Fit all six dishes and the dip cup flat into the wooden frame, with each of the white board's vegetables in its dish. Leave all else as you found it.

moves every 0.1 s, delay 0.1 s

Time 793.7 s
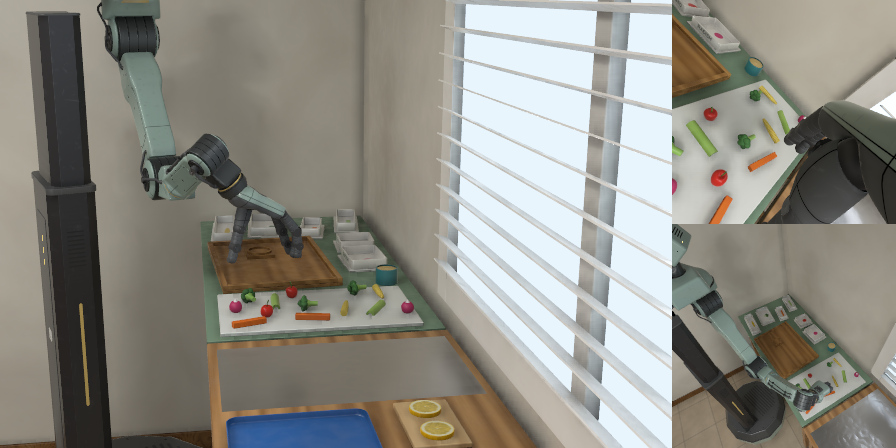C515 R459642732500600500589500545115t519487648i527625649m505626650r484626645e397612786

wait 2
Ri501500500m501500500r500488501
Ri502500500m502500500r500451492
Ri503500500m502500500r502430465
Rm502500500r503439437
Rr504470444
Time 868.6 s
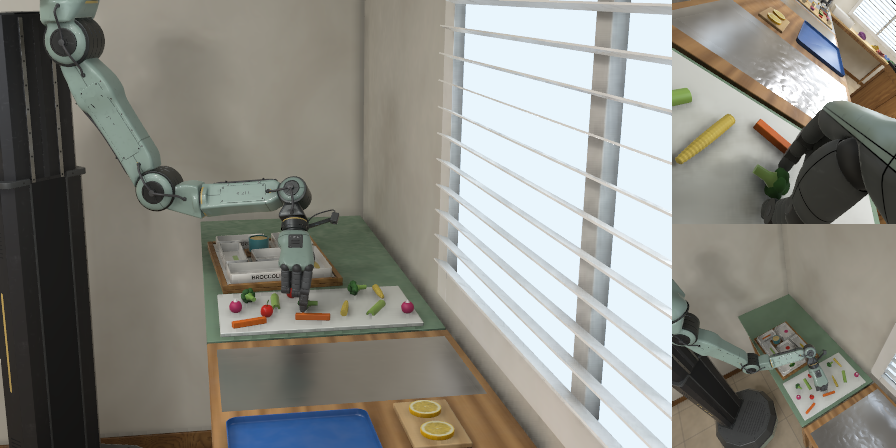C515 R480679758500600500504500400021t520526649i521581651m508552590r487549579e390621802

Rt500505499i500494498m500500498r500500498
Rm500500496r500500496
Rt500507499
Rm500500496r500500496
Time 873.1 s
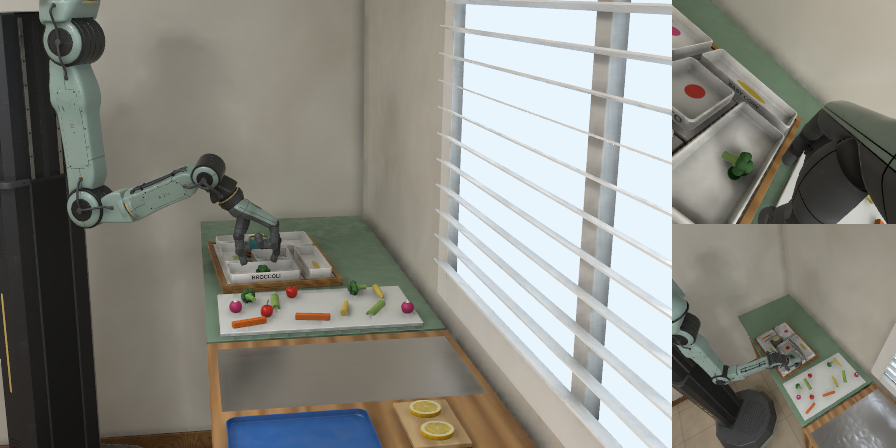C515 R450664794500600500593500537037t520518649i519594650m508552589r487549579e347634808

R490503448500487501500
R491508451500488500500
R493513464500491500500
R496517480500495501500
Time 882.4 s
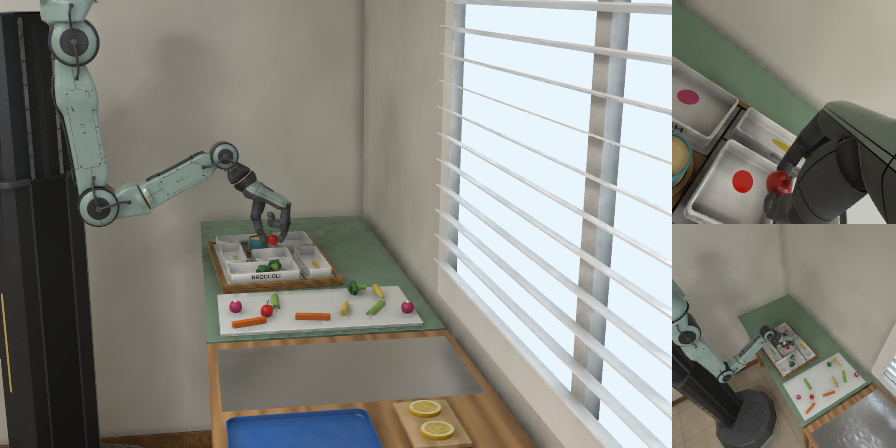C515 R455666848500600499598500518013t520532648i521576650m508553580r487550572e348634812

R494529524502494500500
R497527510502497500500
R499517503
hold
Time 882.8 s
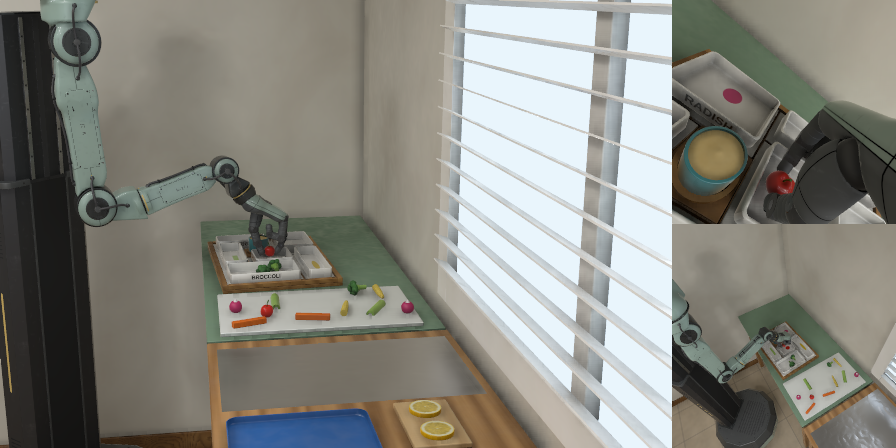C515 R453676854500600500597500524013t520532648i521576650m508553580r487550572e346634812

hold
hold
R500501500t499502500i500498500
R500502500t499500500i500499500
Rt500499500i500501500
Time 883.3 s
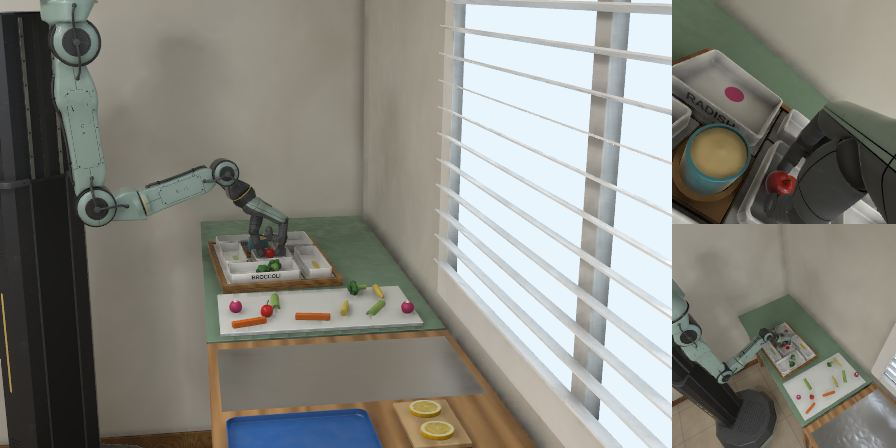C515 R453677855500600500597500524014t519532648i521577650m508553580r487550572e346634812

hold
Rt501499500i500501500
R500499500i500502500
R500496499t500495500i499505500m500500501
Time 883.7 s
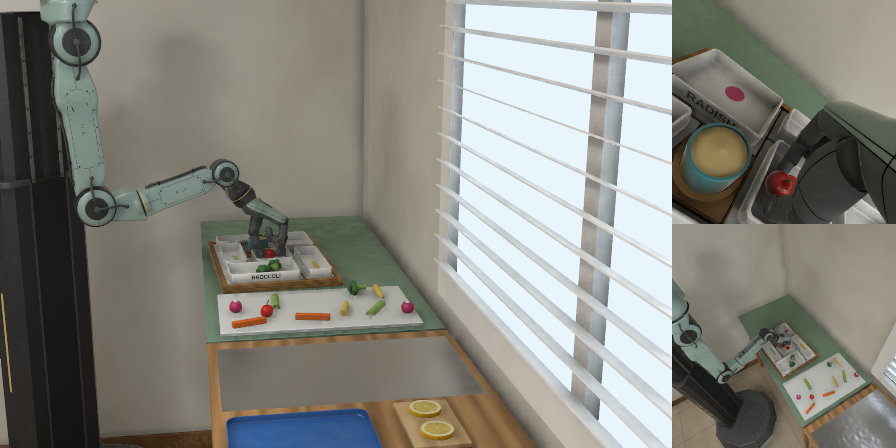C515 R453677855500600500597500524016t520530648i521578650m508553580r487550572e346634812

R500492499t500492500i499510500m500499504r500499504
R500483497i499510500m500498505r500499506
R501476490500501500500t500496500m500498505r500499506
R501476472500503500500m499501505r500500504
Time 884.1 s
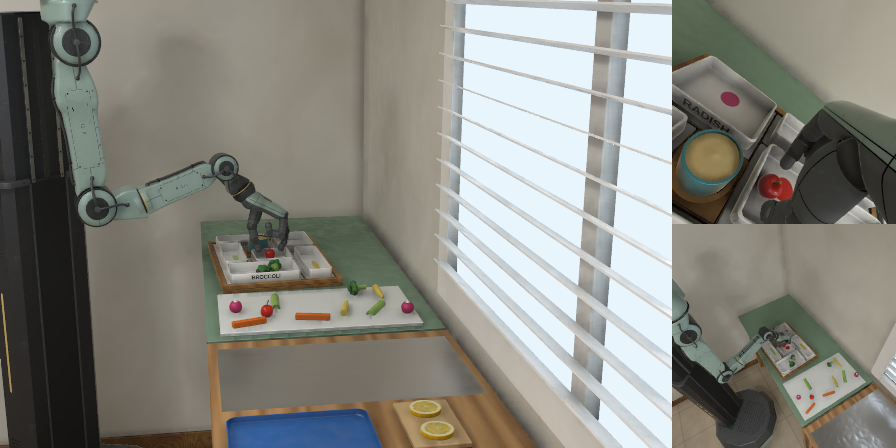C515 R453670852500600500597500523028t520523648i520589650m508551585r487548577e346634812

R502480453500504500500
R503488443500505500500m500502503
R503495441500505501500r500500501
R503499441499505501500
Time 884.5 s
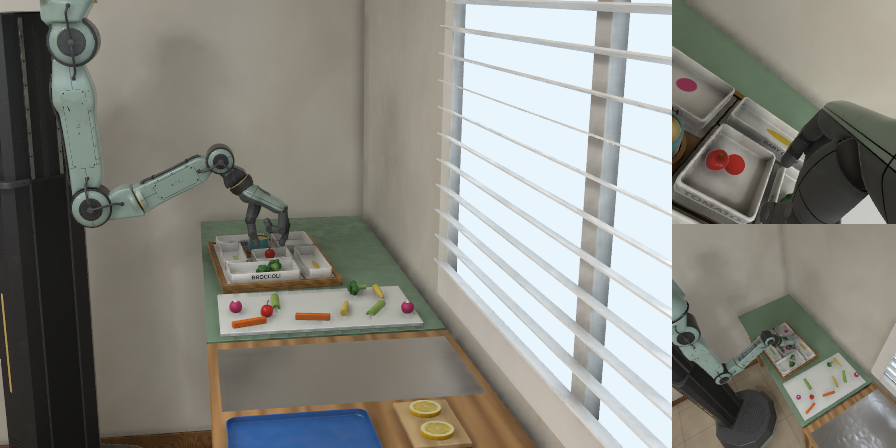C515 R454664829500600501599500517030t520523648i520590650m508552589r487549579e345634810

R503501441499505500500
R503501441499505500500
R503500440499505500500
R503500440499506500500
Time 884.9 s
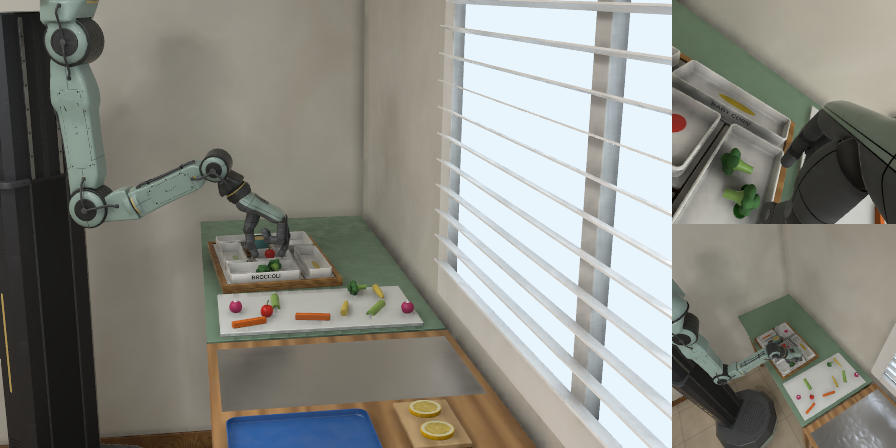C515 R456664803500600501600500509030t520523648i520590650m508553589r487549580e346634809

R503500441499506500500
R503501441499505500500
R503500441499505500500
R503501442499505500500
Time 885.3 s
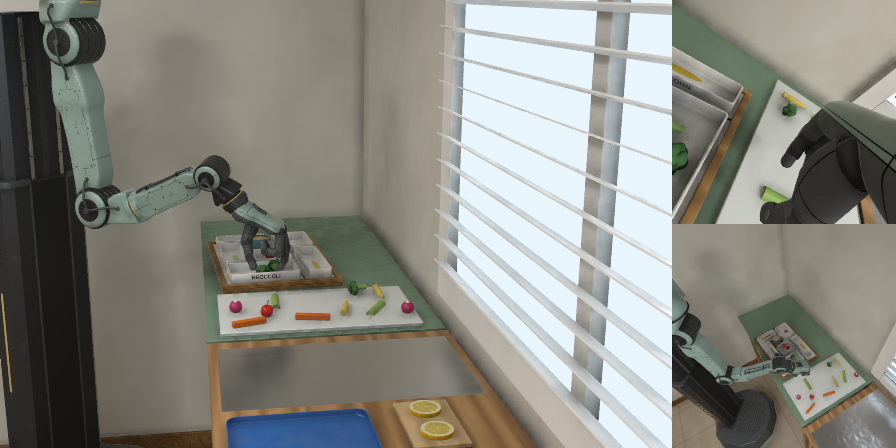C515 R458664776500600501600500501030t520523648i520590650m508553589r487549580e353633804

R503502443499505501500
R503505446499505501500
R503509452499505500500
R502515467
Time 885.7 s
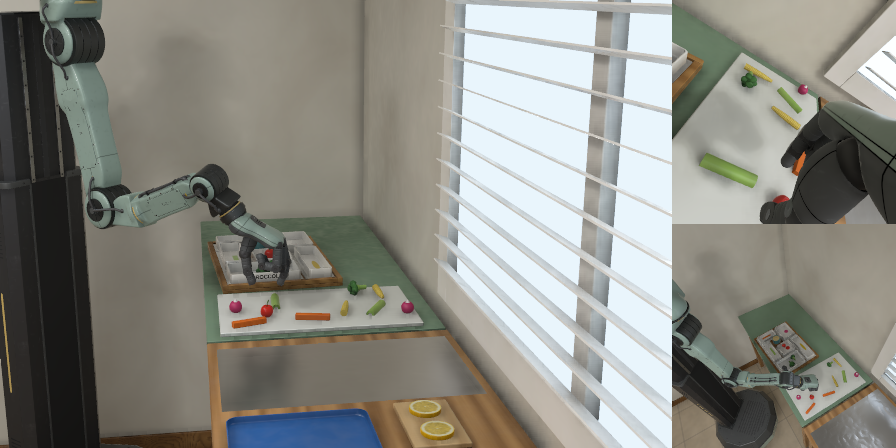C515 R459666752500600501600500494030t520523648i520590650m508553589r487549580e361631796

R501517483499502500500
R500512494
hold
hold
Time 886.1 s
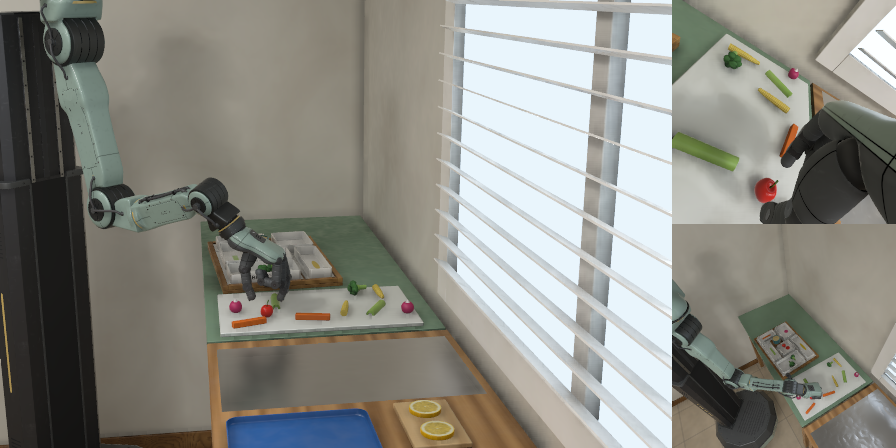C515 R459671747500600501600500492030t520523648i520590650m508553589r487549580e361631794

hold
R500508500t500501500i500499500
R501516500t500505500i500496500
R501519500
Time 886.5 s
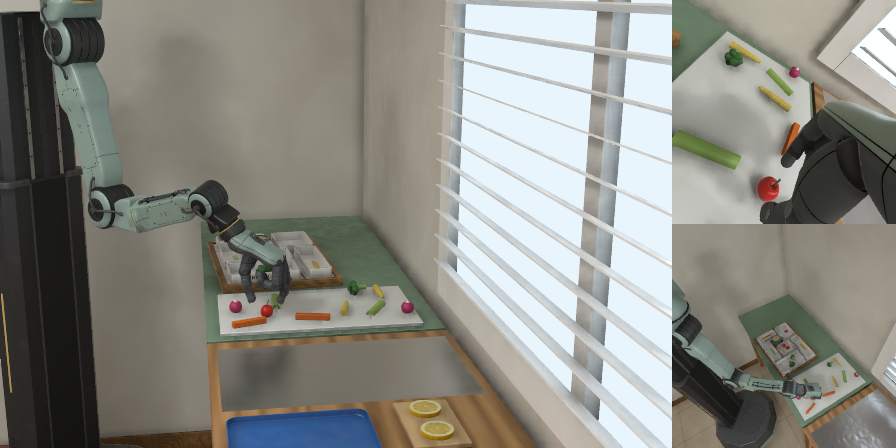C515 R460675747500600501600500492028t520524648i520589650m508553589r487549580e361631795

R500517501i500496500
R500510501t499503500i500496500
R500503500t499503500i500496500
Rt500503500i500496500
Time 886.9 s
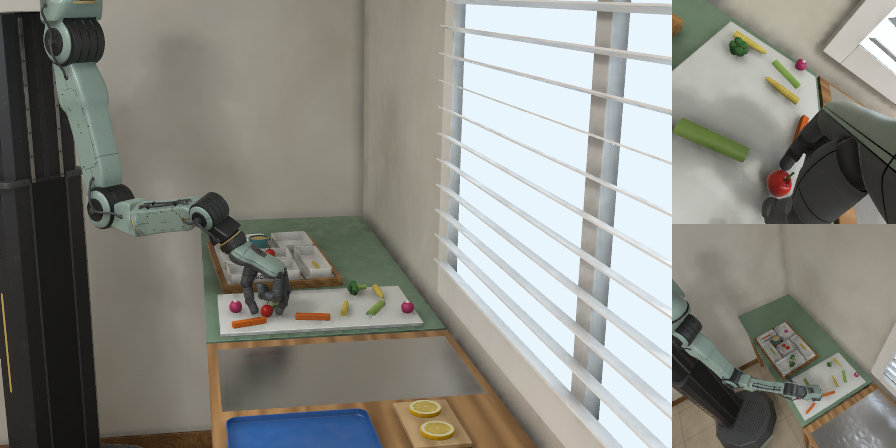C515 R460680747500600501600500492021t519528648i520584650m508553589r487549580e361631795

R500500500t500504500i500496500
Rt500504500i500496500
Rt500504500i500495500
Rt500504500i501495500
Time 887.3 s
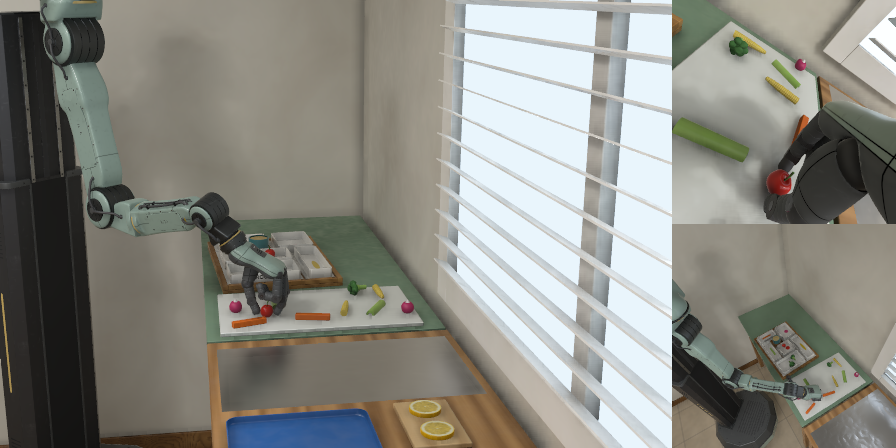C515 R460680747500600500600500492015t519533649i520579650m508553589r487549580e361631795

Rt500501500i500498500
R500497500t500503499i500497499m500500499r500500499
R500484502t500504499i500496499m500500496r500500496
R500470506499499500500t501506499i501494499
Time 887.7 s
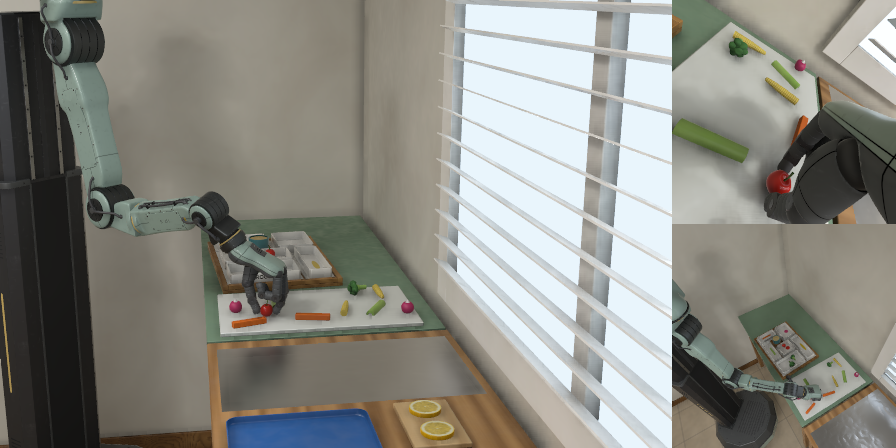C515 R460677748500600501600500492013t519533648i520578650m508553588r487549578e361631795

R499464524499497500500i501495499m500500496r500500496
R498466544500496500500m500500496r500500497
R498478557501495500500m500500496r500500497
R499490564501494500500m500500496r500501497
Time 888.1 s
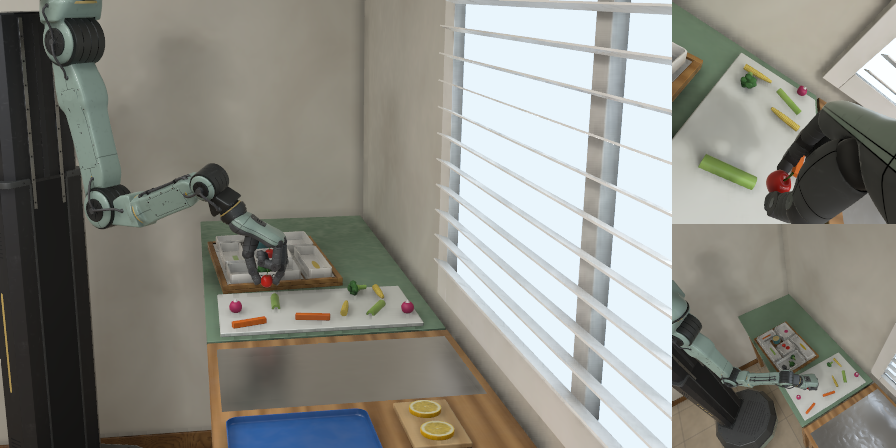C515 R459663765501600500600499498012t520534649i521577650m508553583r487549574e357633801

R499497566500493500500
R498500566501493501500
R498501565501493501500
R498501565501493500500
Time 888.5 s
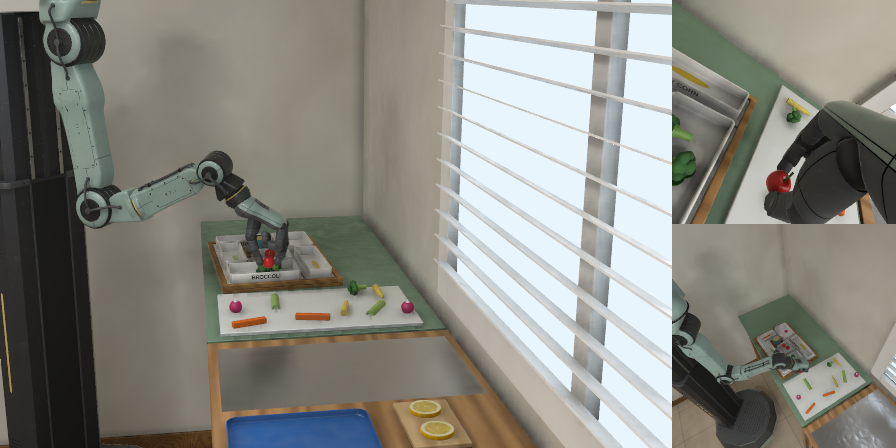C515 R458662794500600499600500508012t520534649i521577650m508553580r487550572e350634808

R498500566501494500500
R498501566501494500500
R499503564501494500500
R499507561501494500500
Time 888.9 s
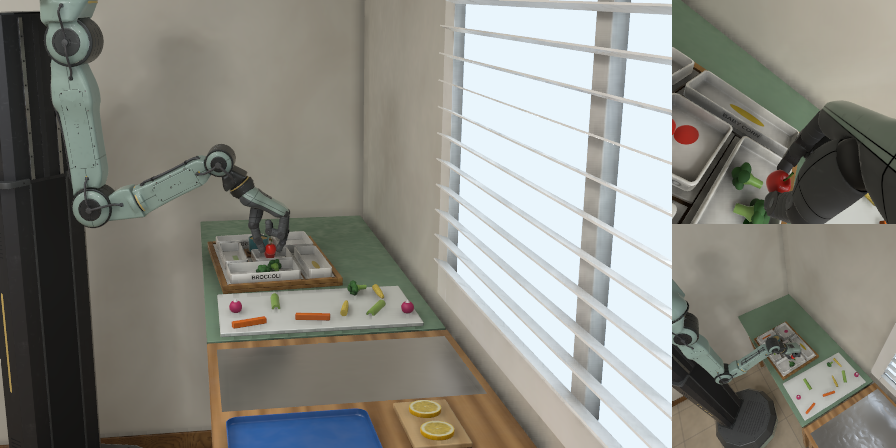C515 R457663823500600499599500517012t520534649i521577650m508553580r487550572e347634810

R499515554501494500500
R499524545501495500500
R499529527
R499529511502499499500
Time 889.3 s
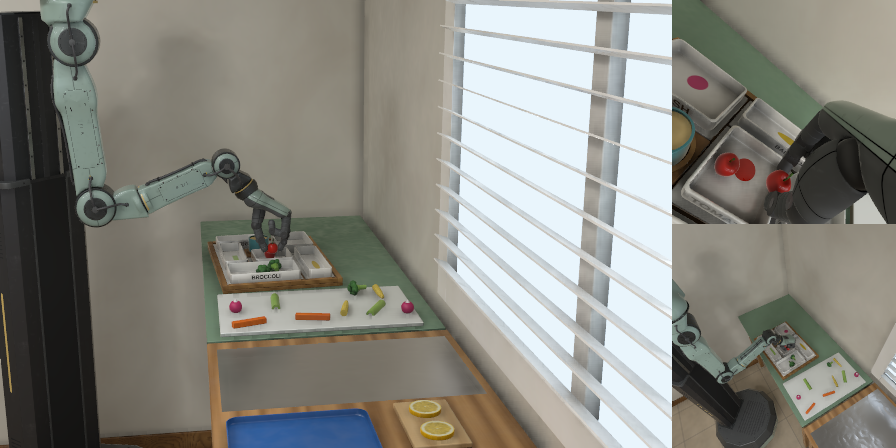C515 R456672842500600499597501523012t520534649i521577650m508553580r487550572e346634811

R500518502
R500506500
R500500500500500500500
hold
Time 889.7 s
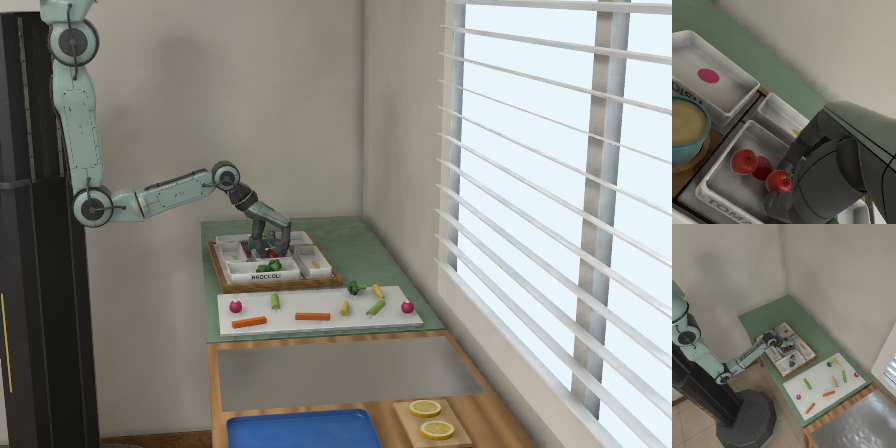C515 R456676843500600500597500524012t520534649i521577650m508553580r487550572e345634811

hold
R500501499t501504499i500497499
R500502499t500501500i500499500
Rt500499500i500501500
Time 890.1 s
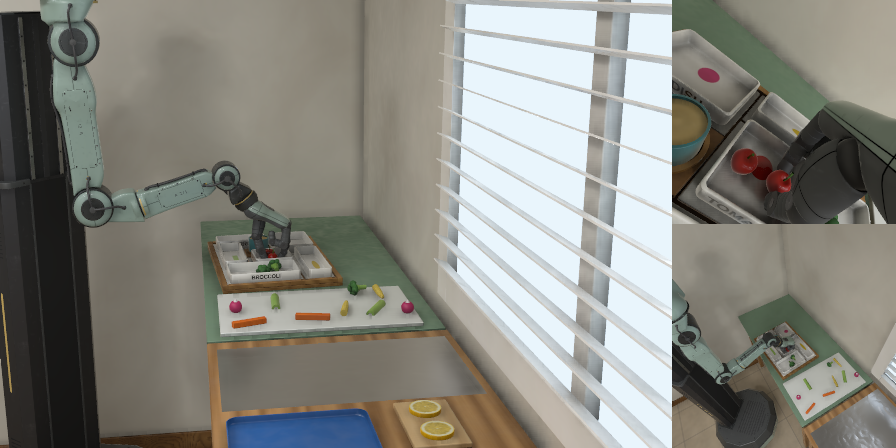C515 R456677843500600500597500524012t520534649i521577650m508553580r487550572e345634811

hold
Rt500499500i500501500
R500499500t500499500i500501500
R500496500t500497500i499503500
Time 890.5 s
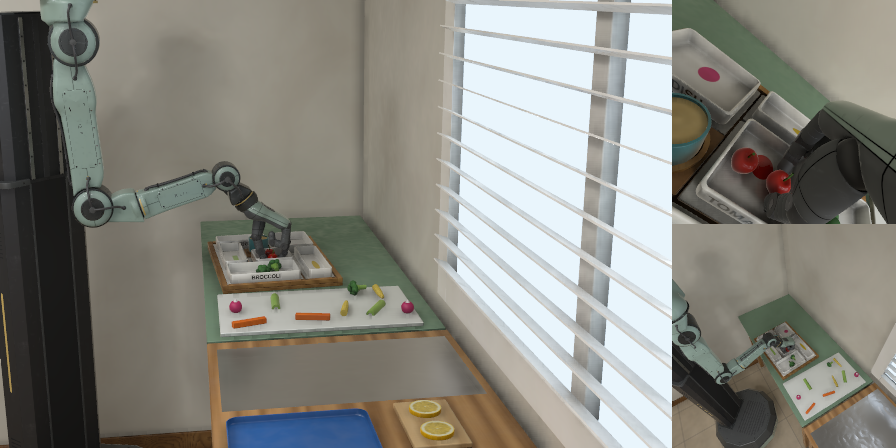C515 R456677843500600500597500524015t520532649i521579650m508553580r487550572e345634811

R500492499t500494500i499507500m500500502r500499502
R499482495t500491500i499509500r500499505
R498473488500502500500i499508500m500500503r500499506
R495475468500507500500m499500507r500500505
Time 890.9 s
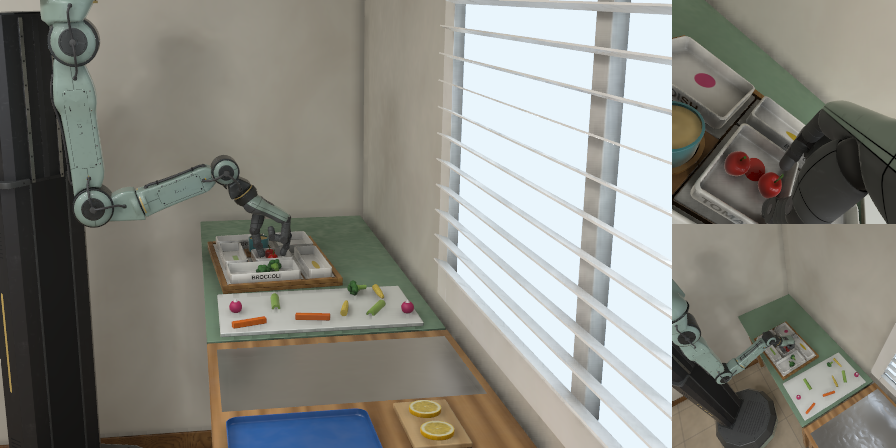C515 R455669840500600500597500522027t519524649i520588650m508553582r487548576e345634811

R491481449500511500500r500500503
R488490439500513501500r500500502
R487497436500514501500m500500502
R488500436499514500500
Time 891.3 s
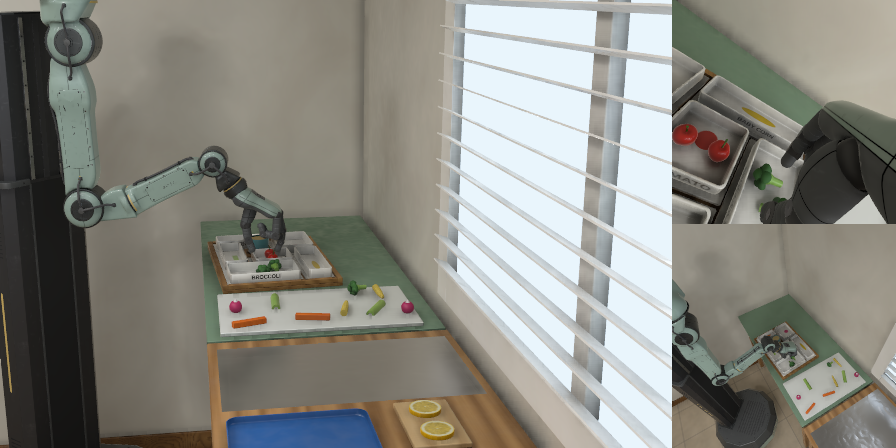C515 R451664815500600501600500504030t519523649i519590650m508552589r487548579e340634810

R488501435499514500500
R489501435499514501500
R488501436499514501500
R488501436498514501500
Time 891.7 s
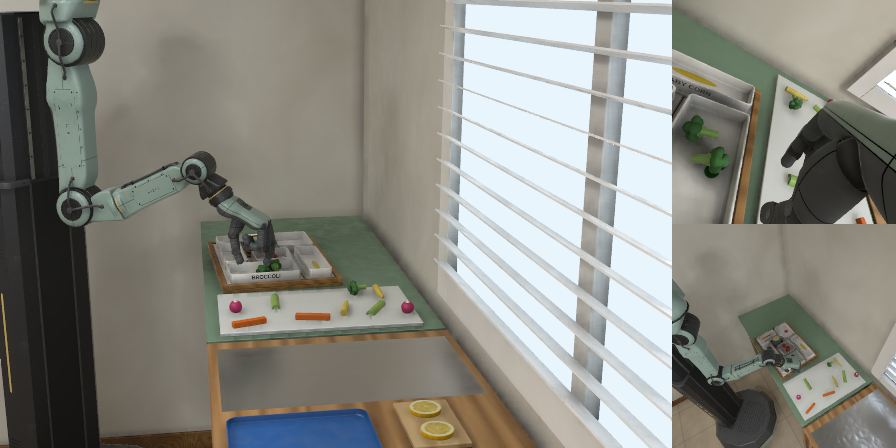C515 R446664787500600502598500483030t519523649i519590650m508552589r487548579e338634811

R488502437498513500500
R489505440499513500500
R490509445499512501500
R493516461499508501500
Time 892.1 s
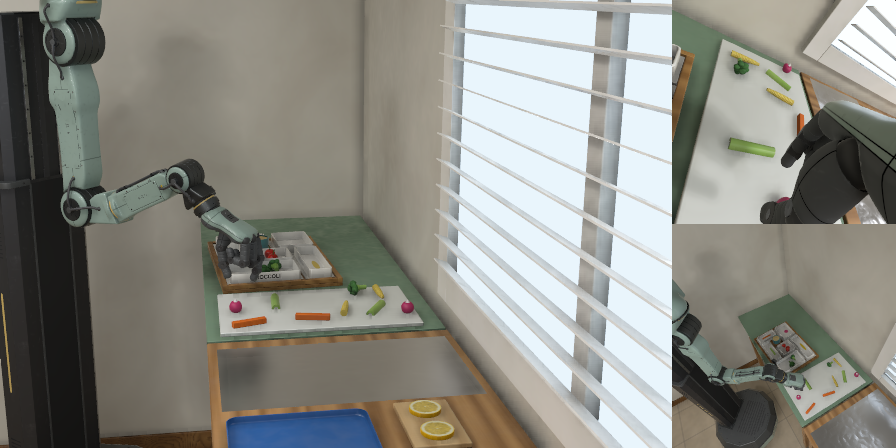C515 R442666760500600501593500464030t519523649i519590650m508552589r487548579e342634809

R496520478498505500500
R498514491
hold
hold
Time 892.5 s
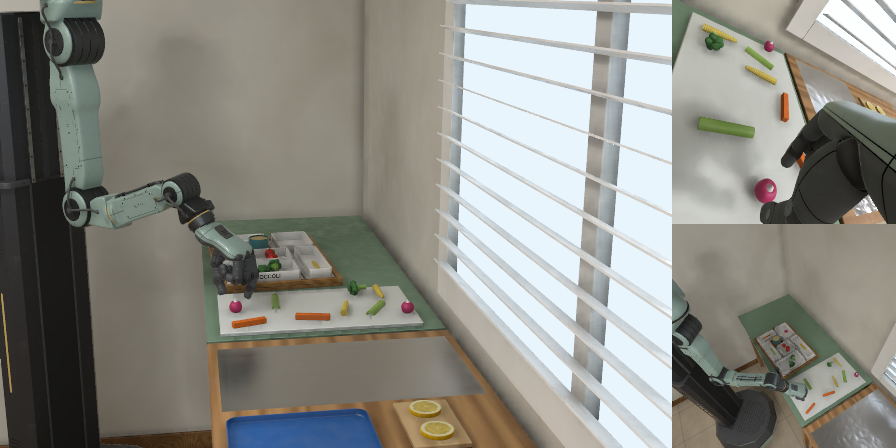C515 R441671754500600500592500460030t519523649i519590650m508552589r487548579e342634809

R501508500t500502500i500497500
R500517499t500505500i500494500
R499520500t500505500
R500517500t500505500i501494500
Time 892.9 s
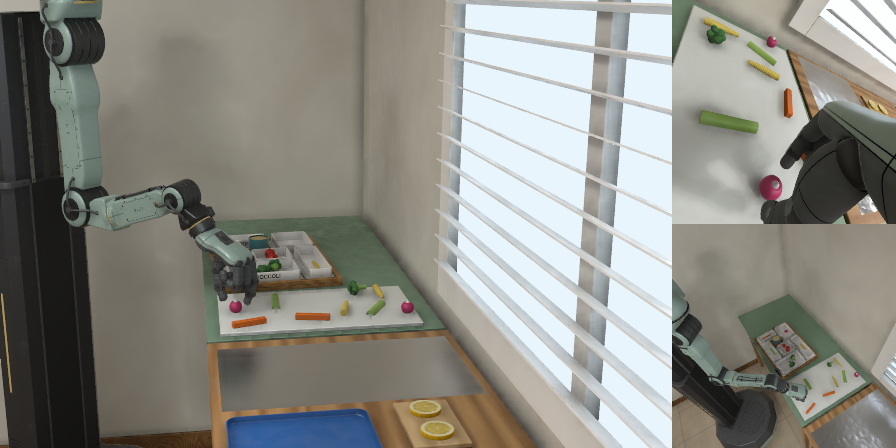C515 R441677754500600500592500460024t520527649i520586650m508552589r487548579e341634810

R500510500t500504500i501494500
Rt500504500i501494500
Rt500504500i500494500
Rt500504500i500494500
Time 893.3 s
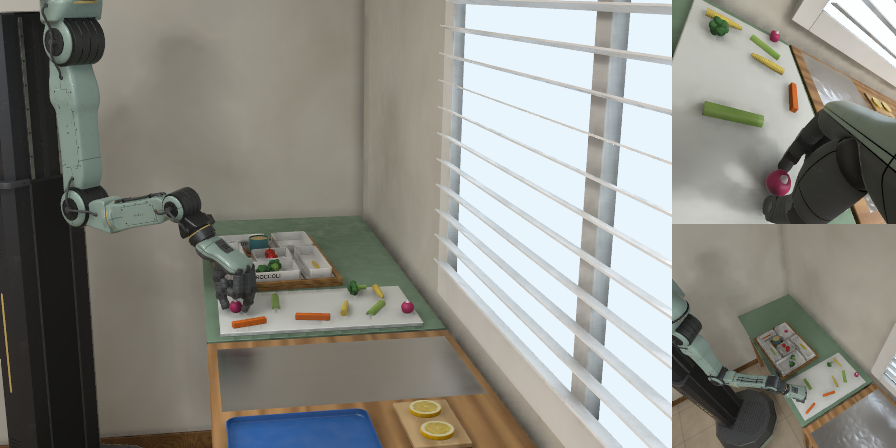C515 R441680754500600500592500460016t520531649i521579650m508552589r487548579e341634810

Rt500505500i500494500
Rt500502499i500497499
Rt500505498i501494498m500500497r500500497
Rm500500496r500500496
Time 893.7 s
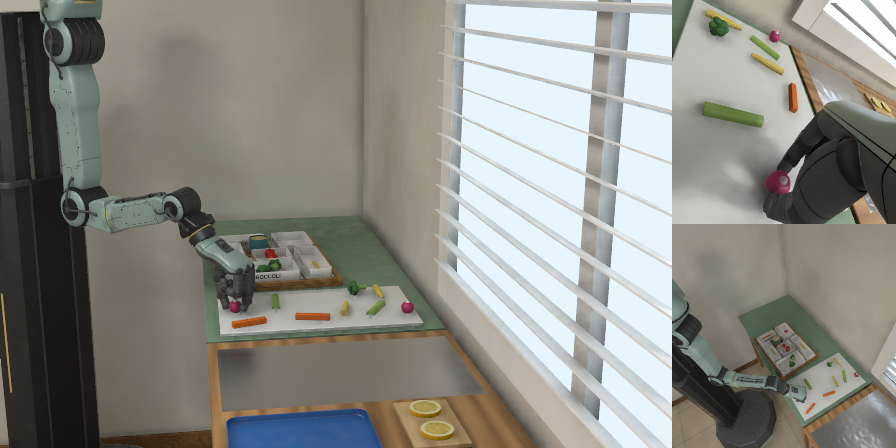C515 R441680754500600500592500460014t520532649i521577650m508552589r487548579e341634810

R500498501t500508499i501494499
R500486501m500500496r500500497
R501472505t501507499m500500496r500500497
R505465521501497500500
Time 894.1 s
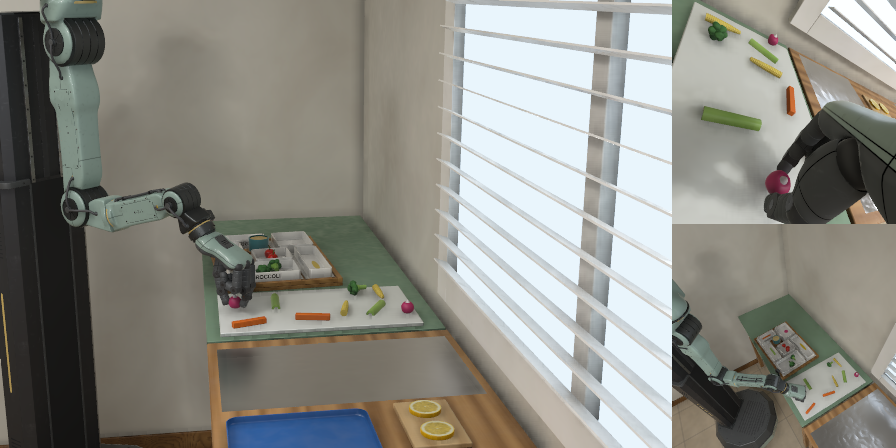C515 R441673755501600499592499460013t519533649i521577651m508553583r487548574e341634810

R509465538501494501500i501493498m500500497r500501497
R512476550500492501500
R513488558500491500500
R513496561501491500500
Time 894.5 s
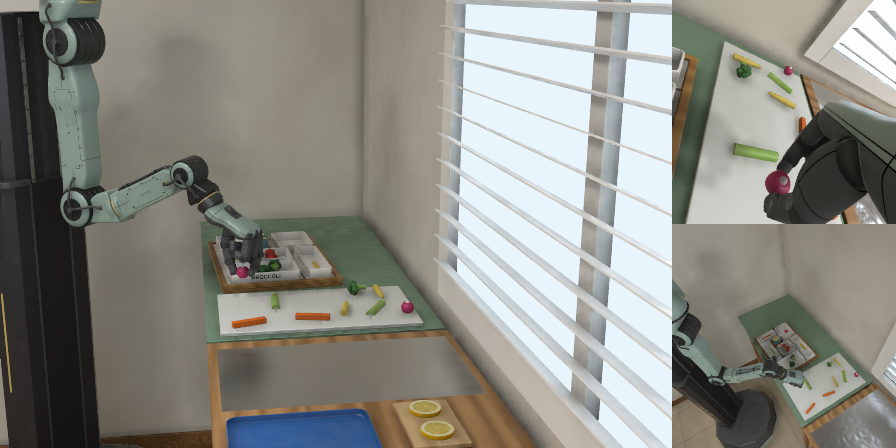C515 R445662776500600499596500471014t519532649i521576650m508553581r487549571e340634810

R513500561501491500500
R514501561501491500500
R514500562501491500500
R514500562501491500500
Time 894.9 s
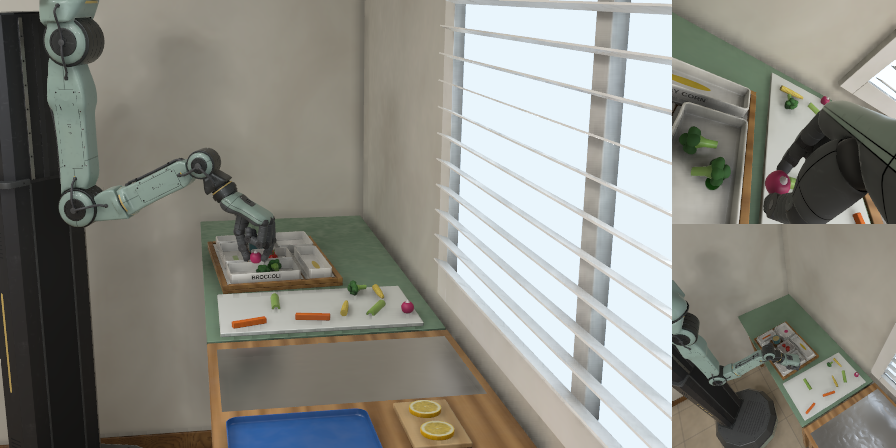C515 R451662803500600499599500483014t519532649i521576650m508553581r487549571e340634810

R514500562501490500500
R514501562501490500500
R514501561501491500500
R513501561501491500500
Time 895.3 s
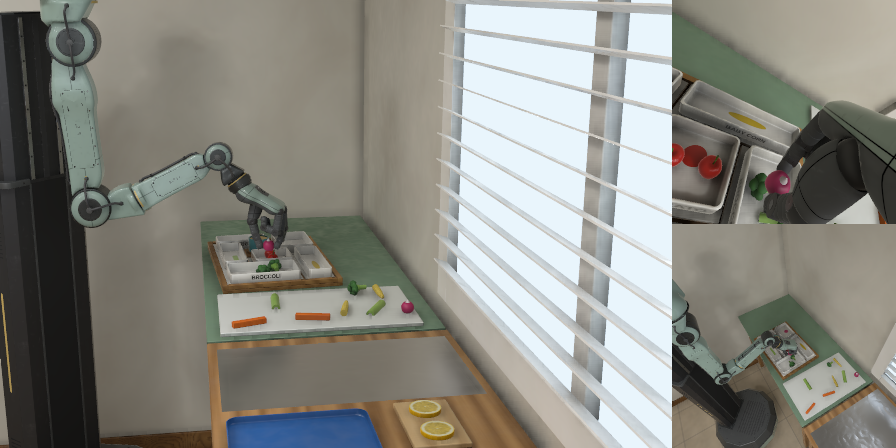C515 R456662830500600499600500497014t519532649i521576650m508553581r487549571e347634811

R513500562501491499500
R514500563502490499500
R514500561501490500500
R513503559501491500500
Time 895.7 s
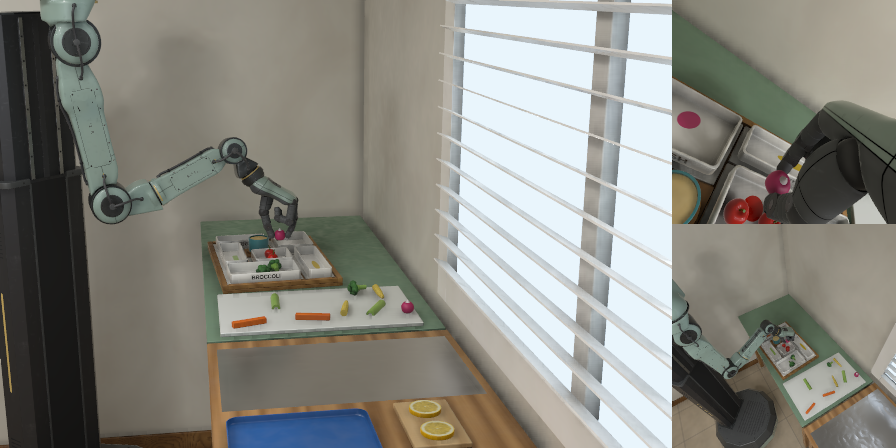C515 R462662858500600499599500512014t519532649i521576650m508553581r487549571e358633818

R513507557501492500500
R511516550501493500500
R509524540501494500500
R506528524501496499500
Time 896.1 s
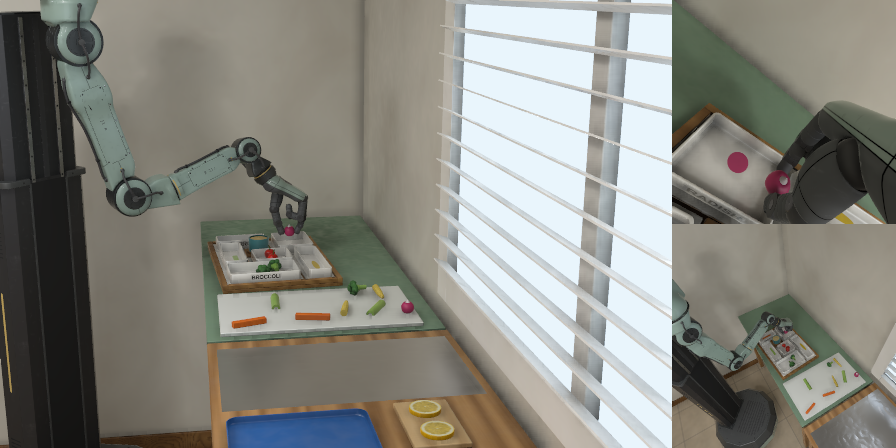C515 R466669880499600499598501522014t519532649i521576650m508553581r487549571e366630826

R502526509
R500516502
R500506500
R500501500501500500500
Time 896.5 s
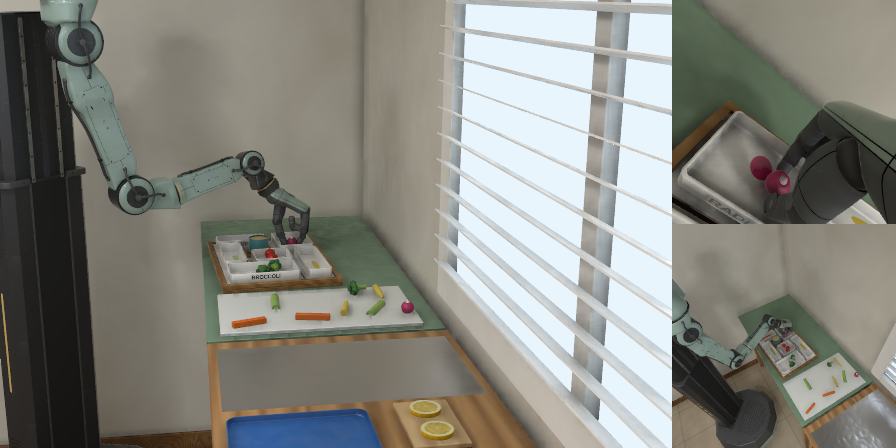C515 R467676882500600499597500523014t519532649i521576650m508553581r487549571e366630826

hold
hold
R500501499t501505499i500496499
R500501499t500502500i500499500
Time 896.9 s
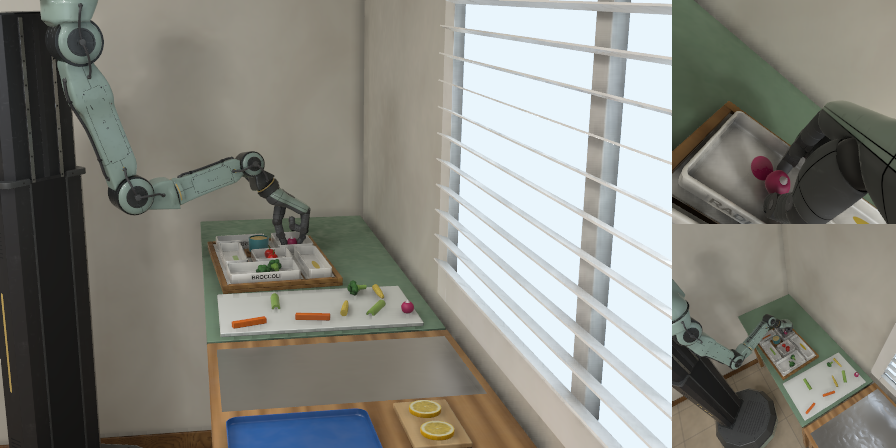C515 R467677882500600500597500523014t520532649i521576650m508553581r487549571e366630826

Rt500499500i500501500
hold
Rt500499500i500501500
Rt500499500
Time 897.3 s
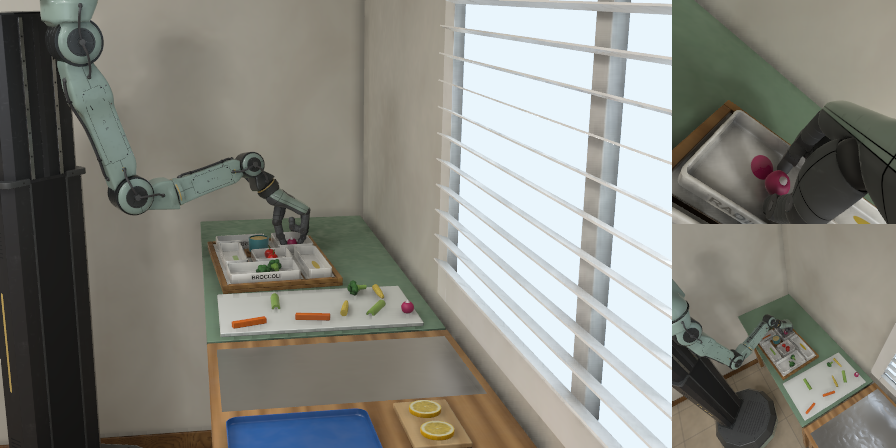C515 R467677882500600500597500523016t519530649i521578650m508553581r487549571e366630826

R500497500t500497500i499503500
R500492499t500494500i499508500m500500502r500499502
R502481496500501500500t500492500i499510500r500499505
R505473489500505500500t500490500i499512500m500500503r500499506
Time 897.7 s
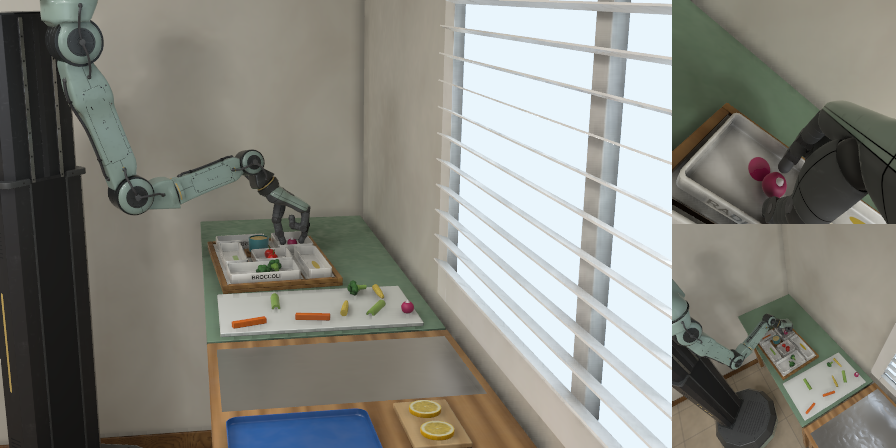C515 R467673881500600500597500523025t519525649i520585650m508553582r487549573e366630826

R513474472500513500500t500492500i499509500m500500503r500500505
R520481453500520500500t500495500m500500507r500500504
R524490444500524501500t500499500
R526497441499526501500
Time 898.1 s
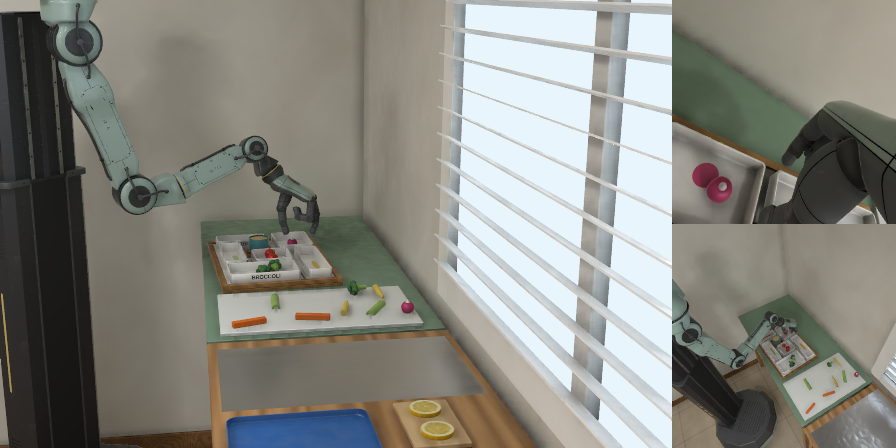C515 R475664863500600501600500495036t519518649i519594650m508552588r487548579e370629824

R527500440499527500500
R526500440499527500500
R526501440499527500500
R527500440499527500500
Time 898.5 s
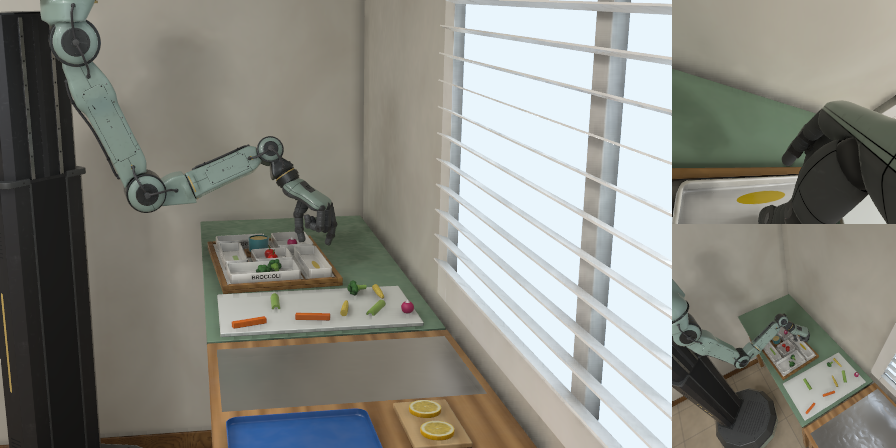C515 R487664837500600501590501456036t519518649i519594650m508553589r487548580e378626822

R526500440499527500500
R526500440499527499500
R526501440499526500500
R526501441499526500500
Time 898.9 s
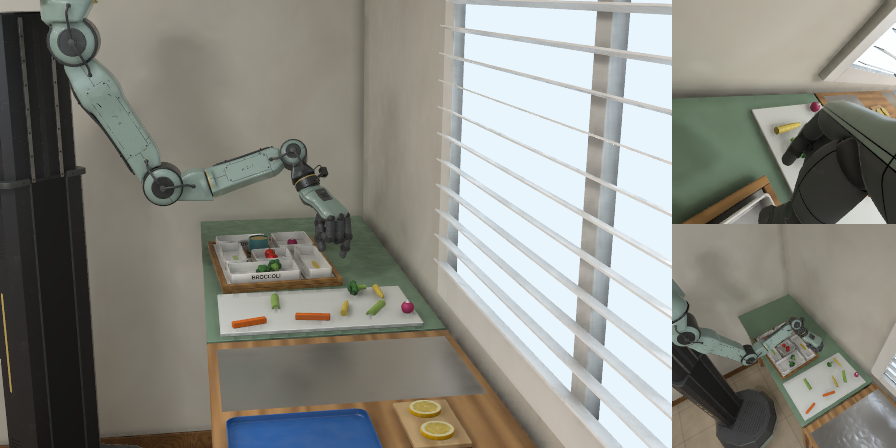C515 R499664810500600501564501423036t519518649i519594650m508553589r487548580e393620818

R524503446499524500500
R521507452499522500500
R516513464499516500500
R509517478499509499500
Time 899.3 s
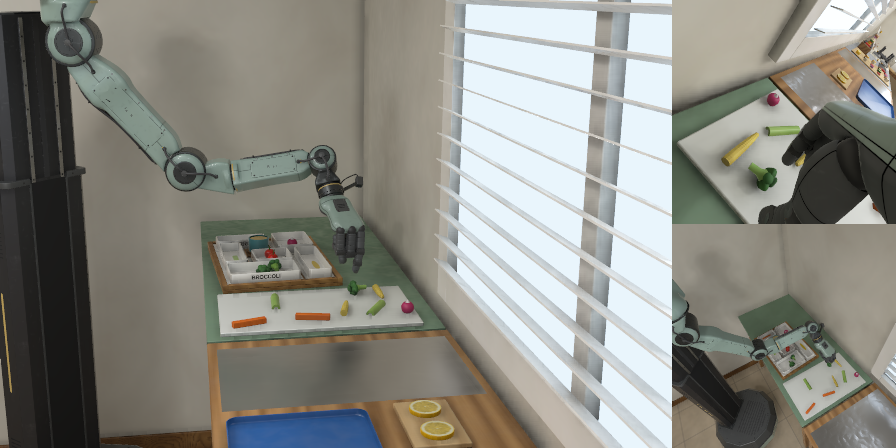C515 R509667790499600501537501407036t519518649i519594650m508553589r487548580e408609813

R503514491499505499500
hold
R500500501
R500500500
